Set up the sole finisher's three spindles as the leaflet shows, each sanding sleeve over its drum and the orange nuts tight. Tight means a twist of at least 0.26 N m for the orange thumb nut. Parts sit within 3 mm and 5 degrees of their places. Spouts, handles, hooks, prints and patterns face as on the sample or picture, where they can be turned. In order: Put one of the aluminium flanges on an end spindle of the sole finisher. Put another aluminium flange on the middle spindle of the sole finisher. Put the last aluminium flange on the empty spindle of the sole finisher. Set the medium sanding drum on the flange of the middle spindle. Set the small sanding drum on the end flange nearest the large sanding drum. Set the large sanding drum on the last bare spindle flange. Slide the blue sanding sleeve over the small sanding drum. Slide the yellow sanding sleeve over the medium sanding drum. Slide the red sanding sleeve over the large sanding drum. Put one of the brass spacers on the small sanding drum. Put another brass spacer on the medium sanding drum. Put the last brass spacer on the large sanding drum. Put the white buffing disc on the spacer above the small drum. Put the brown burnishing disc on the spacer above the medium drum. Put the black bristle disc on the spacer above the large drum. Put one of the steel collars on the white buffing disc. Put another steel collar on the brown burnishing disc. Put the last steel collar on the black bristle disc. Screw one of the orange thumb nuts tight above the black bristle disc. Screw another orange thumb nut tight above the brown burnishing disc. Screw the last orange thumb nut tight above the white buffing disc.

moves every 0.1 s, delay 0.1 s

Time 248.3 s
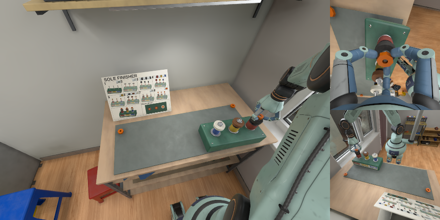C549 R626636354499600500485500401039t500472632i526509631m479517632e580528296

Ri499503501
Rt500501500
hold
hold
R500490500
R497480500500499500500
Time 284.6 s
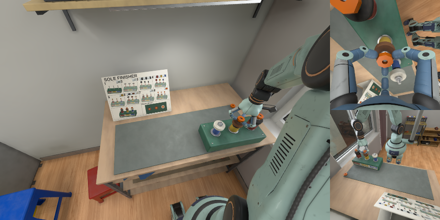C549 R599636349500600500431500427036t500474631i522513631m477513631e566519289

Rt500502502
Rt500504501
Rt500505500
Rt500500499
Rt500505497i492495496m508495496
Rt500511493i484491490m516491490
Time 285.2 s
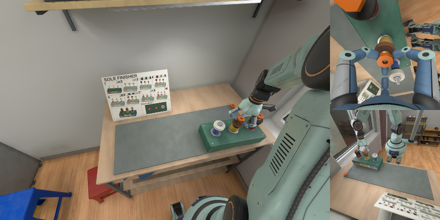C549 R599636349500600500433500426035t500477633i523513632m477513632e566519289

Rt500516490i479488485m521488485
Ri482489487m519489487
Rm517489487
Rt500514492m517489488
hold
Ri483489488
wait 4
R500498500
hold
hold
R500499500500523500500
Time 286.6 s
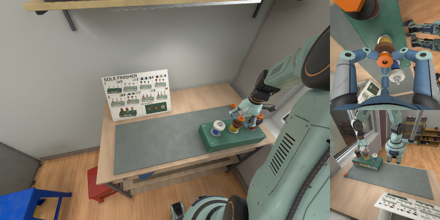C549 R599636349500600500433500426028t500478632i519511631m481512631e566519289

R500499500500547500500
R500498500500556500500
R500499500499555500500
R499499500499556500500
R499499500500555500500t500514490i483489488m516488487
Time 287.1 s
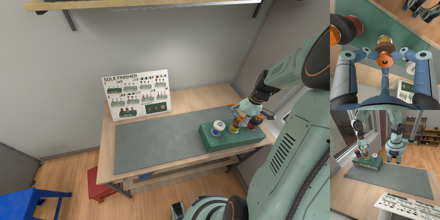C549 R599636349500600500400500492028t500478632i519511631m481512631e566519289

R499499500500556500500
R499498500500556500500
R500498500500555500500
R500499500500555500500
R499499500500556500500
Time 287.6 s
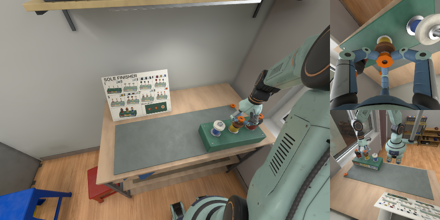C549 R599636349500600500442500582028t500478631i519511631m481511631e566519289

R499498500500555500500
R499498500500557500500
R499499500500556500500
R499499500500555500500
R500498500500555500500
